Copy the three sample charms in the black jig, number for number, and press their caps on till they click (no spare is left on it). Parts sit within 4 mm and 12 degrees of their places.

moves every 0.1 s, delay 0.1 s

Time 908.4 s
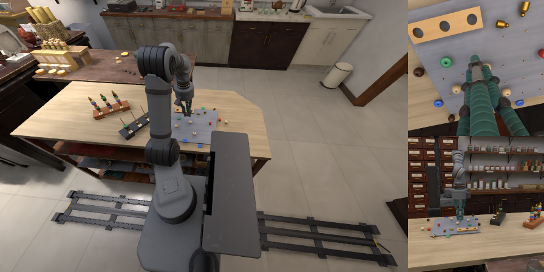C554 R471648400500600501591500541016e466548349

R454484486
R453484486
R453484486
R454484486
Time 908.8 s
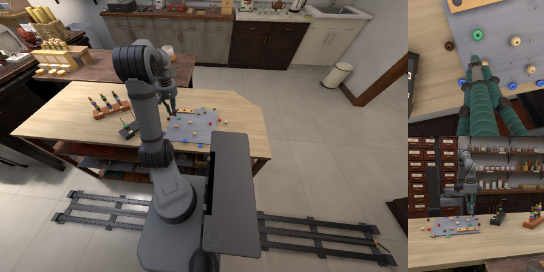C554 R451641394500600500591500541016e454545340

R454484486
R453484487
R453484487
R453485486
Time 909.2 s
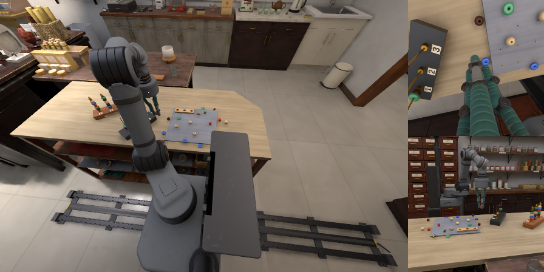C554 R431634388501600500591499540016e445543334

R454485486
R454484486
R454484486
R453484486
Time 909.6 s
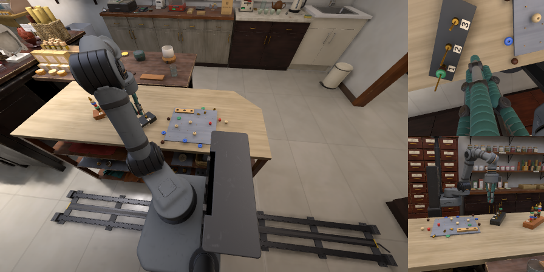C554 R410627382501600500591499540016e436544330

R455485487
R460489488
R468494490
R480498495
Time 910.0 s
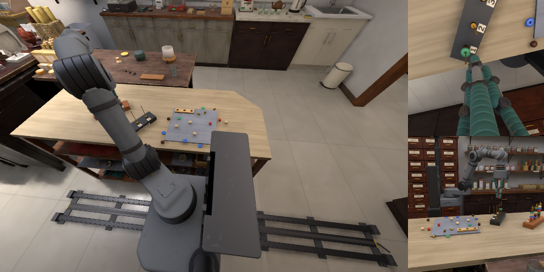C554 R392621377501600500591499540016e426546329

R491501498
hold
R500501500500500501500
hold
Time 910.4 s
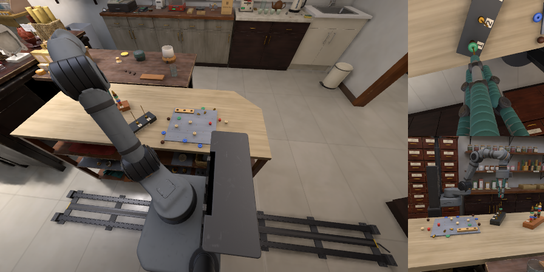C554 R388621376500600500591500541016e423547329

hold
R500503500
R500508500
R499514500
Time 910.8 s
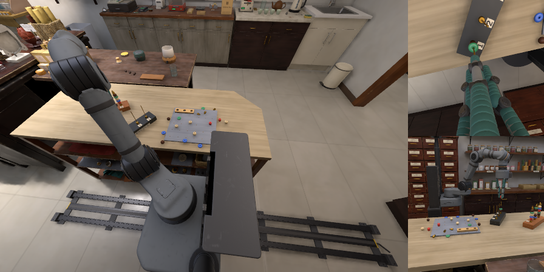C554 R388622376500600500591500540016e423547329

R499518500
R500523501
R500527501
R500529500
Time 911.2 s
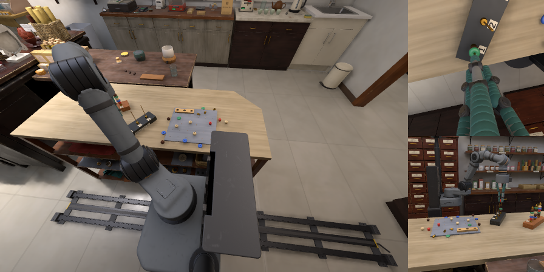C554 R388631376500600500591500541016e422547329

R500528500
R500519500
R500510500500500500510
hold
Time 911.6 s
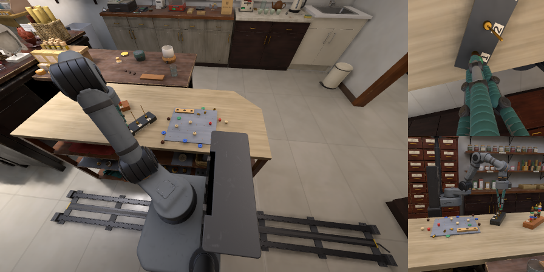C554 R388641376500600500591500540016e420549330

R500501500
hold
hold
hold
R500493500
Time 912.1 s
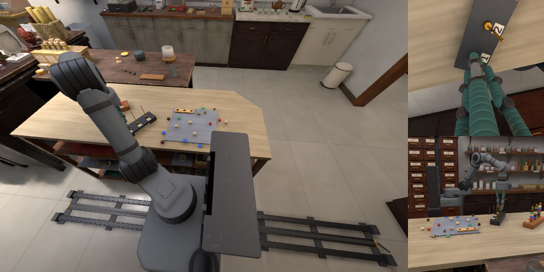C554 R388642376500600500591500541026e420549331

R500484500
R501470500
R502460499500500500516
R507459498500501500500
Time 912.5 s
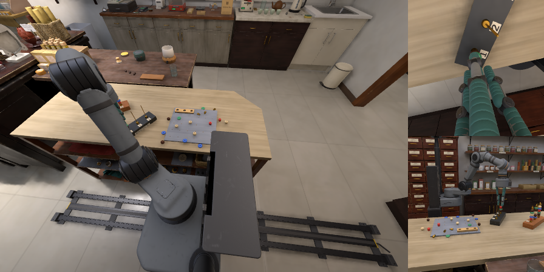C554 R388635376500600500591500541026e422548329

R515465497500503500500
R528482495499505500500
R539498493499507500500
R545509492499508500500
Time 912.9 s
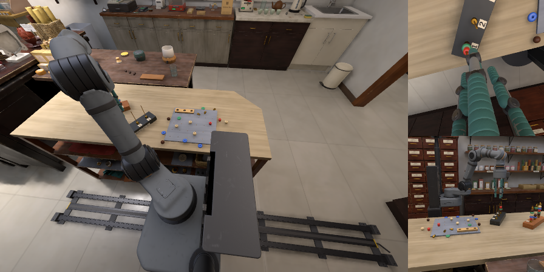C554 R394621375500600500593500537043e428544325

R547513491499508499500e527491485
R548515490500509499500
R549515491500509499500
R548515490499509499500
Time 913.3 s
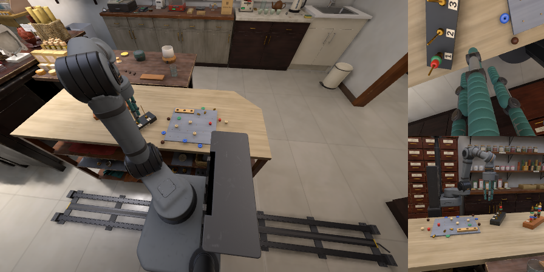C554 R415626370499600501597501525042e440540317

R548517491499508499500
R548519491499508499500
R547520491500508499500
R546520491500508499500
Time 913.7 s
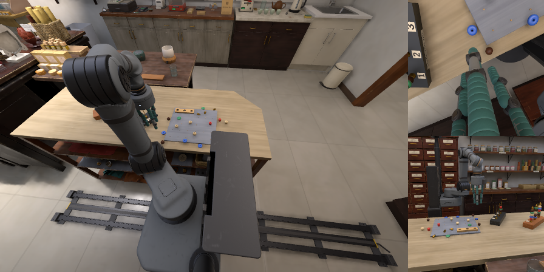C554 R436634366499600500599501512042e448539312

R546520491500508499500
R547521492499509499500
R546521491499508499500
R541520492500507499500
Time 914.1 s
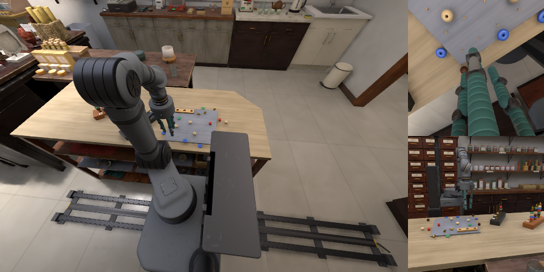C554 R456643362499600500600501499042e454539312

R534518493500506499500e505501511
R522514496500504499500e500501511
R510509498e499501507
R504504499500501498500e499500503
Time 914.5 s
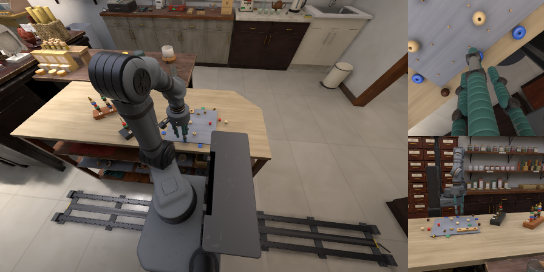C554 R471651359498600500600502490042e457539316

hold
hold
hold
R500502500500502500493
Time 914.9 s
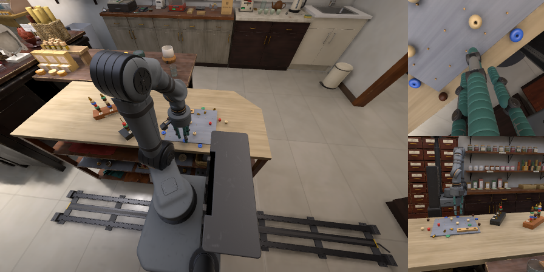C554 R472652359500600500599500489042e457539317

R500505500500505500500
R499509500500508500500e496502509
R499512501500511500500e495503511
R499512500500509500500e498503511
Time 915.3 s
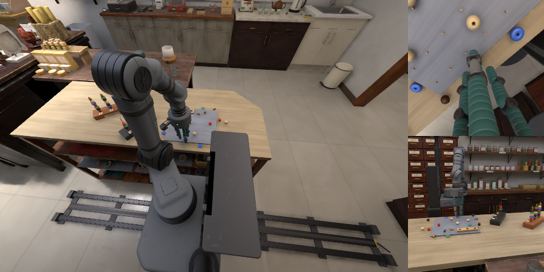C554 R471654359500600500598500482035e456539319

R500511500500506500500
R500508500
R500505500
hold
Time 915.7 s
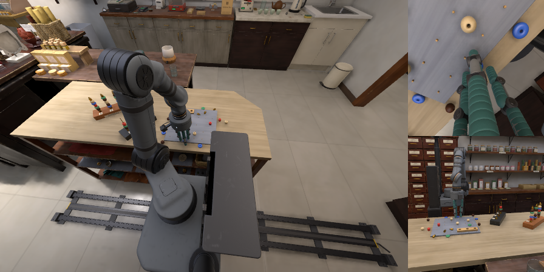C554 R471659359500600499596500472035e457540324

hold
R500500500500500500479
hold
hold
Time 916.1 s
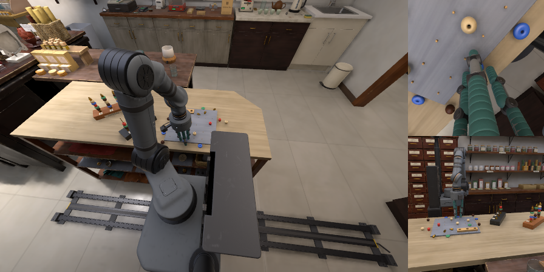C554 R471660359500600500596500472034e457541324

Re495501498
hold
hold
R500499501
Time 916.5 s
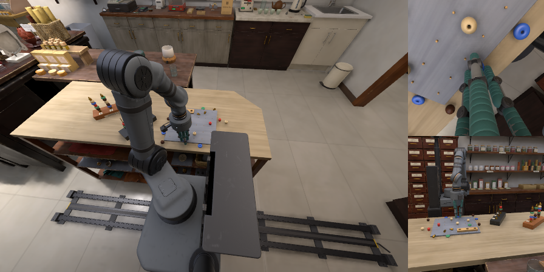C554 R471659359500600500596500472024e456541324

R500495501
R498490500
R492482501
R483476503
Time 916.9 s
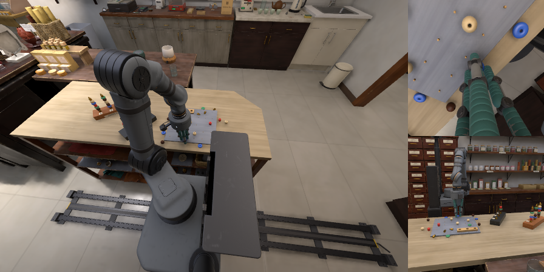C554 R471657359500600500596500473024e455540322

R471475506500500500500
R460478508
R454480509
R452481509
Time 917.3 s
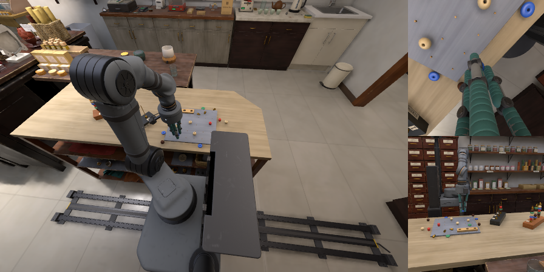C554 R459647362501600500596499473024e448539314

R452481509
R452481509
R452481509
R453481509
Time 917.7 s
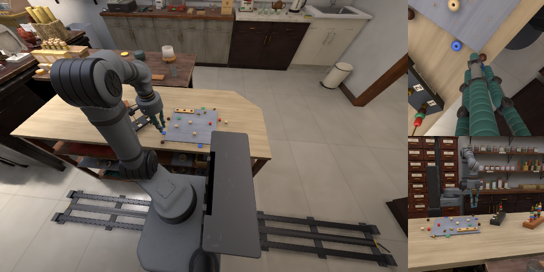C554 R439638366501600500596499472024e441540312

R453480509
R453481509
R452481509
R452481510
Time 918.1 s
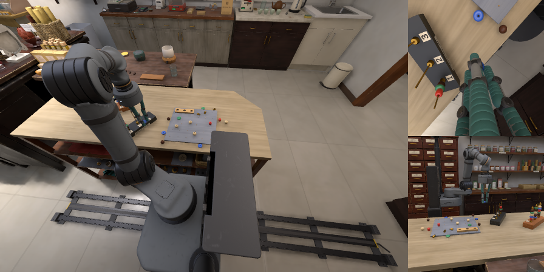C554 R418629370501600500596499472024e434541315

R453481510
R454482509
R460486508
R467491507500500502500
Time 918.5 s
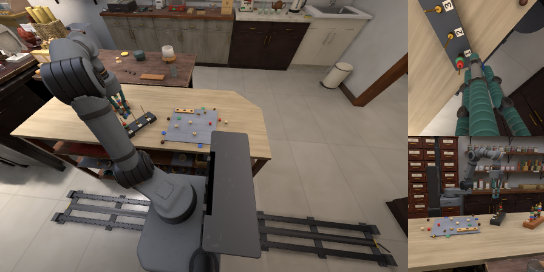C554 R398621374501600500596499472024e425545322

R480496505
R491500503
R497501502
hold
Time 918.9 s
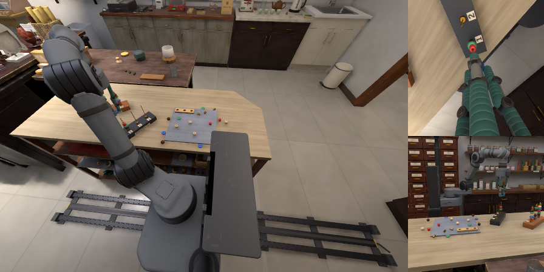C554 R388618376500600500596500472024e420548327

hold
hold
R501504500499500500500
R501509500498500501500
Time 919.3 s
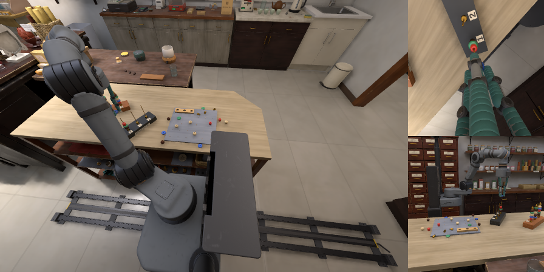C554 R388619376500600500596500472024e420548327

R500516501496500501500
R500520501495500502500
R500522501495500502500
R500521501
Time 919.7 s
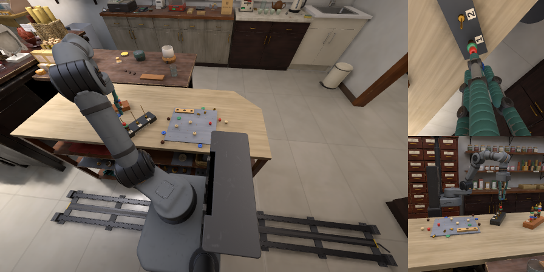C554 R388626376498600493596500472024e420550330

R500522501
R499522500500500500500
R500516500
R501509500500500500510
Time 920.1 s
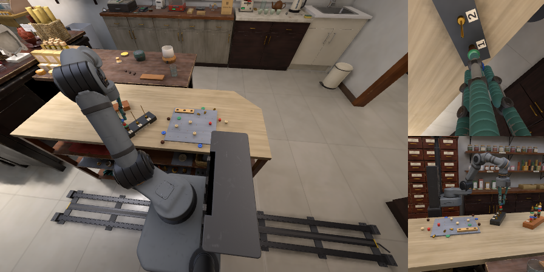C554 R388636376497600491596500472024e419551332

R500503500
hold
hold
R500500500
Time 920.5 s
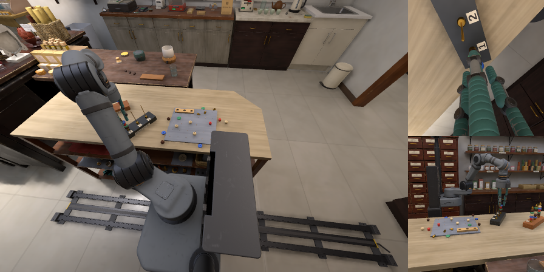C554 R388637376497600491596500472034e418552333

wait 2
R500493500
R500485500500500500508
R503475500
R509470501
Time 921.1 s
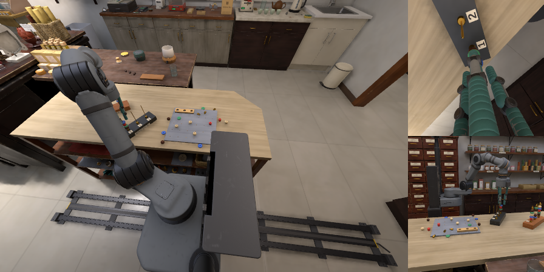C554 R388634376497600491596500472034e419551332

R520478503501500500500
R531491504501500499500
R540504505501500499500
R545513507501500499500
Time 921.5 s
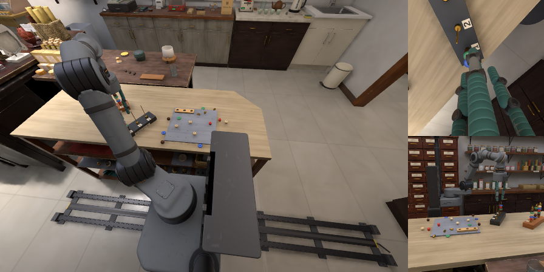C554 R396625377497600493596500472042e424548330

R548517507501500499500
R547517507502500499500
R547517506502500499500
R547518506
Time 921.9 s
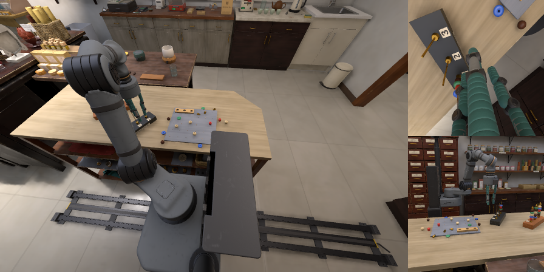C554 R416632380498600495596501473042e433545328

R546519507501500499500
R547519507502500498500
R546519506502500498500
R545520506502500499500
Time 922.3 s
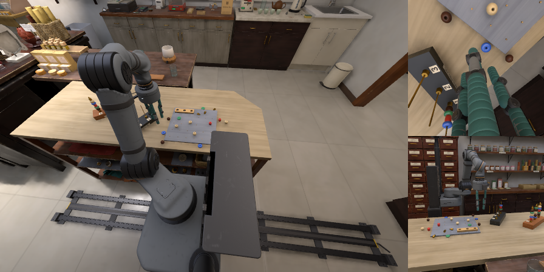C554 R437640382499600497596501473042e441544330

R540520506502500499500
R533517505
R520513502
R510509501
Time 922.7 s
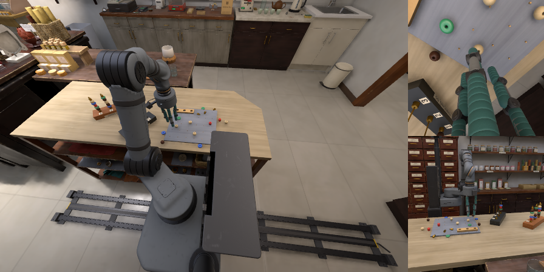C554 R454648385499600499596501473042e449545334

R504504501501500499500
hold
hold
R499503500500500500490
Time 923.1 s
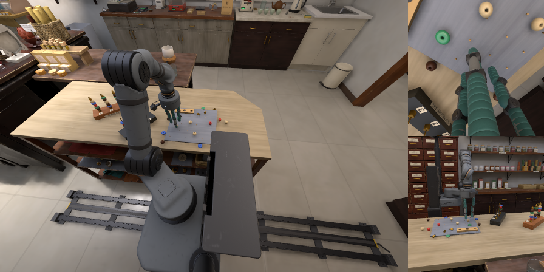C554 R457651385500600500596500473042e450546336

R499506500
R500510500
R500513501
R500513501
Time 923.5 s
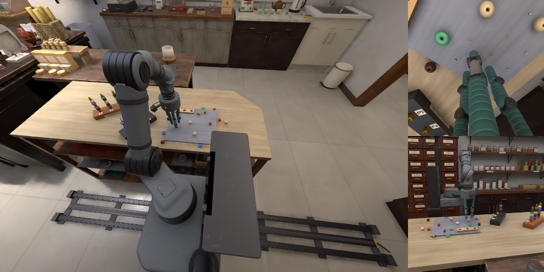C554 R457653385500600500596500473032e450546337

R500511500
R501507500
R500504500
R500502500
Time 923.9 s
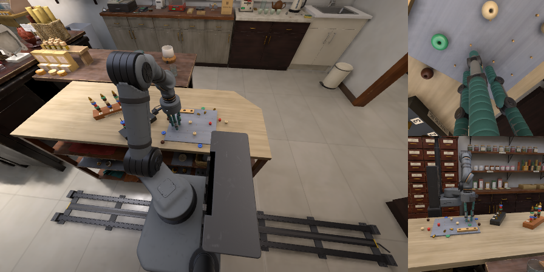C554 R457658385500600500596500473032e450548339

hold
hold
R500500500500501500479
hold
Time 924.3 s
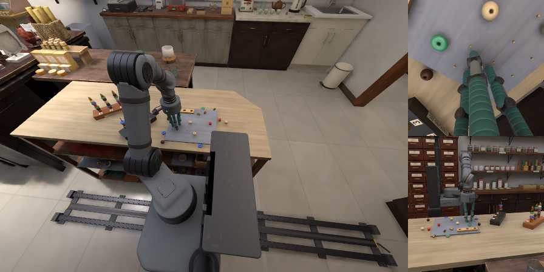C554 R457659385500600500596500473032e450548340

hold
R500499500
hold
hold
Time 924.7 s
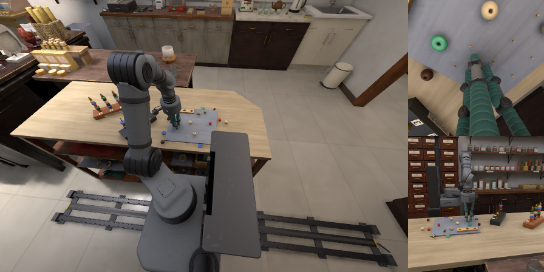C554 R457659385500600500596500472020e450548340

hold
R500496500
R499490500
R493482499
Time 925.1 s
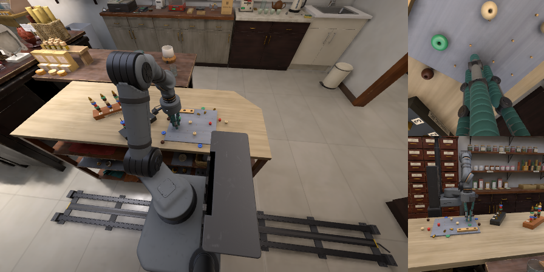C554 R457657385500600500596500472020e450548339

R485476497
R473475496
R463477495
R457478494
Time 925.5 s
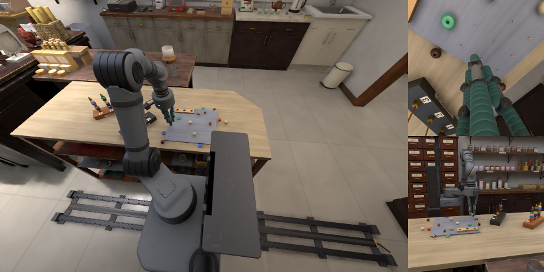C554 R448647384500600500596500472020e446545333

R455479493
R455479493
R455480494
R455480494
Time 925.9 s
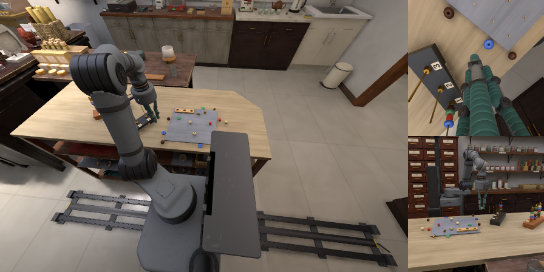C554 R429638381501600500596500472020e438544327

R455480494
R455479494
R455479493
R455480493500499501500
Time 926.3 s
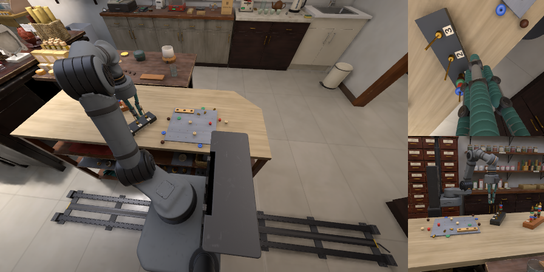C554 R409628379501600500596499472020e430544325

R457481494
R463485495
R470490496
R481496498
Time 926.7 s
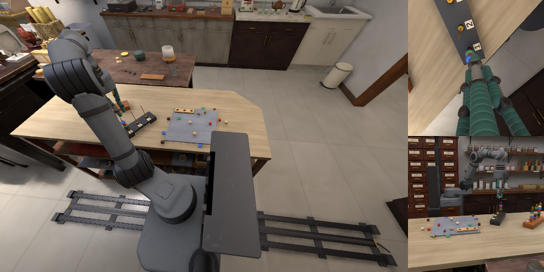C554 R391621376501600500596500473020e422547325

R492501499
R498502500
hold
hold
